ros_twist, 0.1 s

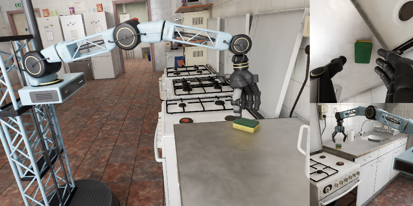R 1018 -200 91, 10 -9 -99, 69 73 0, 87, tips 0 -56 175, 30 54 178, 0 54 178, -30 54 178. Camera 689 -1080 467, -6 94 -34, 100 4 -8

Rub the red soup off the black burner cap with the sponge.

twist: {linear: {x: 0.026, y: -0.004, z: -0.113}, angular: {x: 0.00, y: 0.00, z: 0.00}}
gripper: {position: 0.082}
thumb: {thumb_x: 0.000, thumb_y: 0.031, thumb_z: 0.000}
index: {index_x: 0.000, index_y: -0.010, index_z: 0.000}
middle: {middle_x: 0.000, middle_y: -0.010, middle_z: 0.000}
ring: {ring_x: 0.000, ring_y: -0.010, ring_z: 0.000}
